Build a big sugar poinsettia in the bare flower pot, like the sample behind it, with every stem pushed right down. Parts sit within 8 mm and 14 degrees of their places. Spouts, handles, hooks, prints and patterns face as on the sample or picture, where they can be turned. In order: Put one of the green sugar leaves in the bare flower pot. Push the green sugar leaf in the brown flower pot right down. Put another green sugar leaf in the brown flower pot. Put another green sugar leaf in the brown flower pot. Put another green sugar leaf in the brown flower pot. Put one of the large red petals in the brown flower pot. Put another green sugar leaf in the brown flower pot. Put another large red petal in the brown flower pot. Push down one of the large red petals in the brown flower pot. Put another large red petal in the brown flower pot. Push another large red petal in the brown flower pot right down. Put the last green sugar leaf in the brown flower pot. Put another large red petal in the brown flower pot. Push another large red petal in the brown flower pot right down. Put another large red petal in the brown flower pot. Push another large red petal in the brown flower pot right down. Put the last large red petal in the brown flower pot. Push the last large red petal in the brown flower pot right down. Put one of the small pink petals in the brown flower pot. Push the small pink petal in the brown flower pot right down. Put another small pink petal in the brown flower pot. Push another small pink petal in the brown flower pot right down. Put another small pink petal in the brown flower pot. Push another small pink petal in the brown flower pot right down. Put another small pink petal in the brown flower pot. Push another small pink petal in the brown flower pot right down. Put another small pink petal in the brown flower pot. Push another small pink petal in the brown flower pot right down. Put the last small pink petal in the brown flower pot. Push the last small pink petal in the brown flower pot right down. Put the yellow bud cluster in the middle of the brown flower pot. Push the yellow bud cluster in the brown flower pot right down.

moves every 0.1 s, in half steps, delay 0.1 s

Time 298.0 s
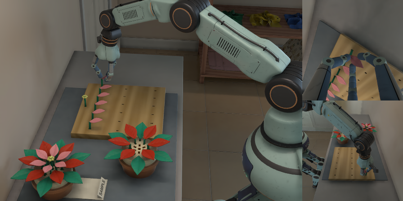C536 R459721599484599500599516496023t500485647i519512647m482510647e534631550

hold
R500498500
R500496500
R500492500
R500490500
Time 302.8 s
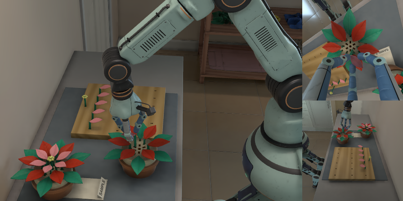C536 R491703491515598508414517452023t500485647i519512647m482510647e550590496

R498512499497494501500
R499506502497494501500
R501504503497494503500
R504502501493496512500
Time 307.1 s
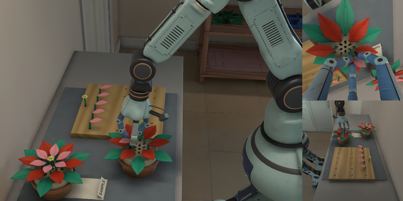C536 R492708492489599493416487447020t500493645i520512646m480512647e559584500

R500488500
hold
R500498500
hold
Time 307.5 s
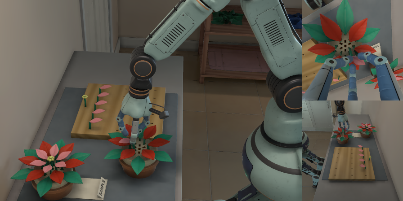C536 R492706492489599493416487447020t500493645i520512646m480512647e561584500

hold
R494496498502502494500t500488502i496498500m503498500
R488492493504504489500
R479492488509506482500
R473496486511508474500
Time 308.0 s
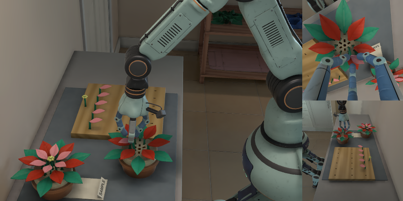C536 R490705491494600496414493449023t500482647i517510646m483510647e559585500

R471502485513508471500
R471506487513508471500
R478510490510506478500
R486514493507504486500
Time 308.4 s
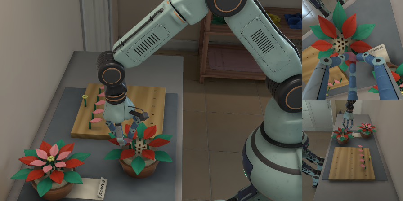C536 R485705488515599505412516454023t500481647i516510646m483510647e547593496

R492512497
R498508499501500498500
hold
hold
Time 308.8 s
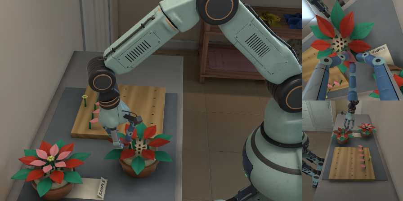C536 R484707488520598507413521456023t500481647i516510646m483510647e542598494

hold
R504502501497496501500
R509504503497492501500
R511504504
R509504503500496500500
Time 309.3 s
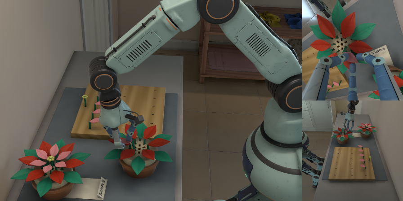C536 R485707488519598507414520453022t500481647i516510646m483510647e543597495

R507504505
R505504504499500502500
R508502503497502509500t500499500
R511500504495502515500
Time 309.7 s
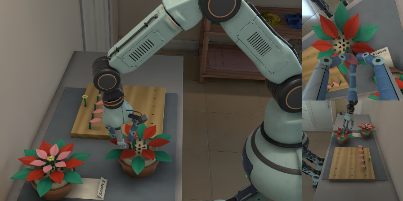C536 R486708489518598507415519452022t500482646i517510646m483510647e544596495

R515498505493502519500i500499500
R513498505493502519500
R508502503495502513500
R502504501
